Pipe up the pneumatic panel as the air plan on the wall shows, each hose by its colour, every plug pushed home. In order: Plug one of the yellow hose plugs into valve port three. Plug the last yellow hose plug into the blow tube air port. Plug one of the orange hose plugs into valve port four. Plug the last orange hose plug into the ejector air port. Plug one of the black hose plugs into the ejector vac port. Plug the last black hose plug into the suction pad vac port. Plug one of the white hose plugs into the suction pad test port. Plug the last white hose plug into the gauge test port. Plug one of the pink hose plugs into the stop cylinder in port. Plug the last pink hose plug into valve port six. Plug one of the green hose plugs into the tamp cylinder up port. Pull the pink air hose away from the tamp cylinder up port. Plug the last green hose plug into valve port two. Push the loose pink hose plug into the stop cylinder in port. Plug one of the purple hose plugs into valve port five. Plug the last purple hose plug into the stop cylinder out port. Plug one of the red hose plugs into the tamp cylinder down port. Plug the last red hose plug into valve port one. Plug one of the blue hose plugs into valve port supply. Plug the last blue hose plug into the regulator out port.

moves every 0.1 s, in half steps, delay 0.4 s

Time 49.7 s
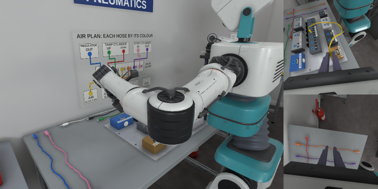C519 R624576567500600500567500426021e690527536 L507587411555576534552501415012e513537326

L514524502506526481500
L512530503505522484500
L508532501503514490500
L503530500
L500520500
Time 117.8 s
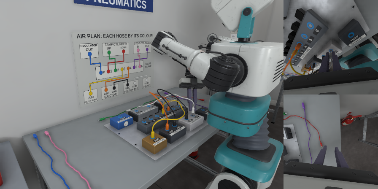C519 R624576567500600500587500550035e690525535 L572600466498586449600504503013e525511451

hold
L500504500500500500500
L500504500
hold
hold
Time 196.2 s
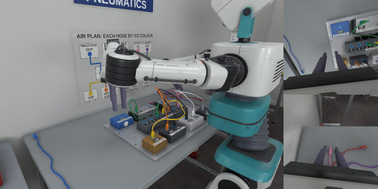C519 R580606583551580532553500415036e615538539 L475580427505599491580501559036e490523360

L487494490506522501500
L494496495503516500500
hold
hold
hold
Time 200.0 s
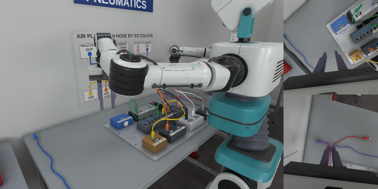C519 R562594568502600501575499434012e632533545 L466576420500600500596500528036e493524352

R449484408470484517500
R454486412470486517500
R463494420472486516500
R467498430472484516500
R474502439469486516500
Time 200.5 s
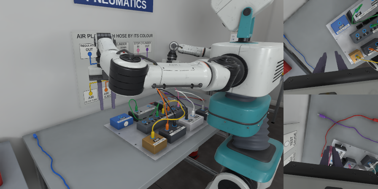C519 R546587546485596475584500446012e628536544 L466576420500600500596500528036e493524352

R482506449468486514500
R485512456468486514500
R488518464470486513500
R492528469473488510500
R494538475474490509500
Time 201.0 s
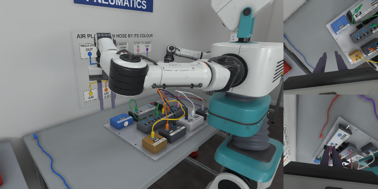C519 R537586526477582447591499458012e624544541 L466576420500600500596500528036e493524352

R496540485484494505500
R499534496
R500520500
R500510500
hold
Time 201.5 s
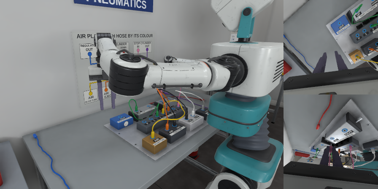C519 R534594517477562425595499470012e619554537 L466576420500600500596500528036e493524352

R500500500500498500500
hold
R500500500
hold
hold
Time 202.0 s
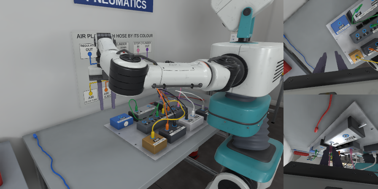C519 R534598517477561425595499470012e618555536 L466576420500600500596500528036e493524352

R502504499
R502508496500500503500
R502510499
R502510499498500501500
R499510498
R500508500
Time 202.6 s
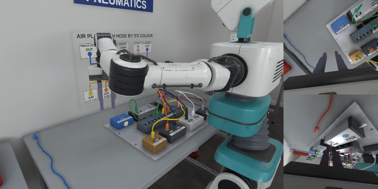C519 R534598516477561424596499471012e619555536 L466576420500600500596500528036e493524352

R500508500
hold
hold
R500514500
R500522500
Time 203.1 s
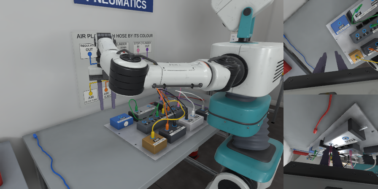C519 R535600516476560424596500471012e619556536 L466576420500600500596500528036e493524352

R499528498
R499532498
R500534500
hold
R500526500
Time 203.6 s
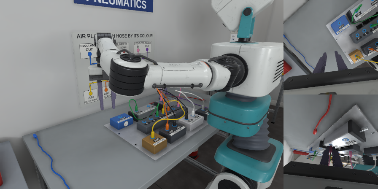C519 R535602516476559423596501471012e618557535 L466576420500600500596500528036e493524352

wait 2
R500516500
R500508500
R500502500
R500498500503502498514
hold
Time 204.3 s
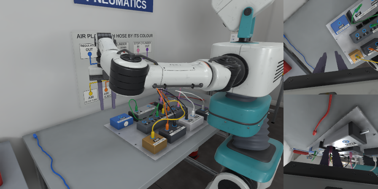C519 R535603516476559423596501471012e618557535 L466576420500600500596500528036e493524352

hold
hold
hold
hold
hold
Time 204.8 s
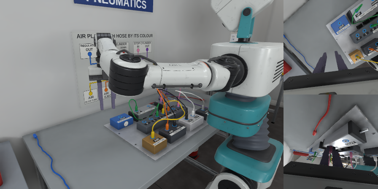C519 R535603516476561424595500470016e619557535 L466576420500600500596500528036e493524352

hold
R508484521500498500500
R523468540502496499500
R556472535506486498500
R592484519510476497509
R608492501513470498500
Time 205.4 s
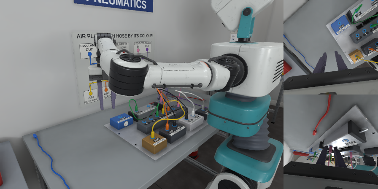C519 R535602517476561424595500470026e618556536 L466576420500600500596500528036e493524352

R611498485514468499500
R608500471513468498500
R607498463510470497500
R604498459507470500500
R603500458503470500500
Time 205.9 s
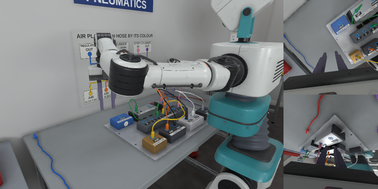C519 R556597522491568427599501489026e633553542 L466576421500600500596500528036e493524352

R605506457499468498500
R606510458495466496500e556498498
R606512458489466496500e552488499
R606510461484468495500e550486497
R606506461478472491500e550494493
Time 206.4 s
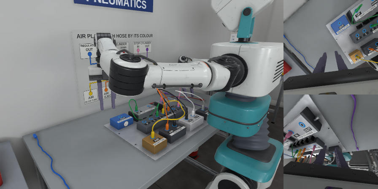C519 R585597512511574434599501517035e653553544 L466576420500600500596500528036e493524352

R606506461475478486500
R600512463474482485500
R586518468475488486500
R556524481483492490500
R526526491491496494500
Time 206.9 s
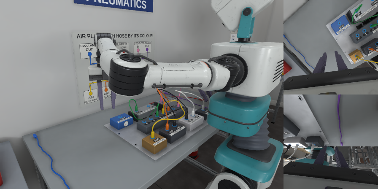C519 R614599501533564431590500544035e668551542 L466576420500600500596500528036e493524352

R508520497
R500510500
hold
hold
R500500500
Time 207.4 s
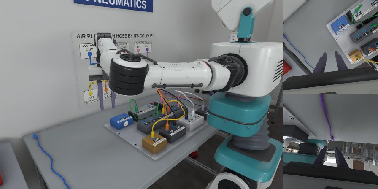C519 R630605495544549425586500551035e673554539 L466576420500600500596500528036e493524352

hold
R500504500
R500516497500494500500
R502530496500490500500
R500534497
R500530500500498500500
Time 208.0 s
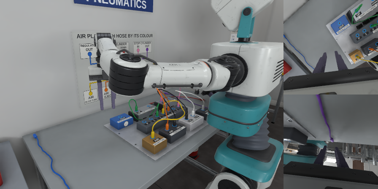C519 R630606495544549425586500551035e673554539 L466576420500600500596500528036e493524352

R500522500
R500514500
R500508500
hold
hold
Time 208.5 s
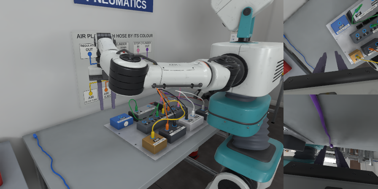C519 R630614494548548427583500555035e670558539 L466576420500600500596500528036e493524352

R502500499500500500464
hold
R500500500
hold
hold
hold
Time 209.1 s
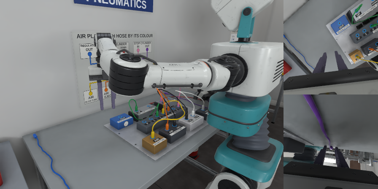C519 R631615494548549427583500555035e670559539 L466576420500600500596500528036e493524352

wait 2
R496472498501502502500
R491442494504508502500
R479424488509518506500
R467416482513526508500e535450504
R460416480516530508500
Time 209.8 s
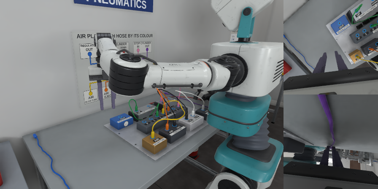C519 R630614494548549427584500555012e670558539 L466576420500600500596500528036e493524352

R456422481518530507500
R452430483518530507500
R448434484519530506500
R443438488519530506500
R436442491521530504500
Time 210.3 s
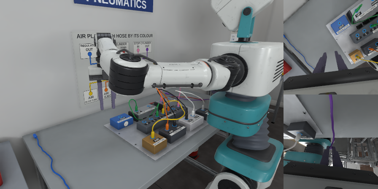C519 R622592490529561426593500536012e678546540 L466576420500600500596500528036e493524352

R430448493521530502500
R425454496521528502500e443476520
R420460500521528502500e434470519
R418466501522530499500
R420474503523530498500
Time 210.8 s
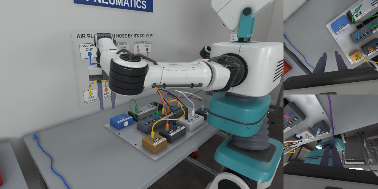C519 R606575487506577436600500508012e673539543 L466576420500600499596500528036e493524352

R421480504522530496500
R425486506522530496500
R429492506519530496500
R438498504519532496500
R445502504518532494500
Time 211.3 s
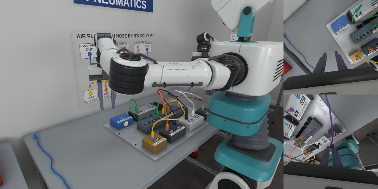C519 R584565487492589455598499481012e651531547 L466576420500600499596500528036e493524352

R451506504517532492500
R455510504516532491500
R460512503516532491500e451468482
R466512501516532491500 Le502498499
R470514500514532489500
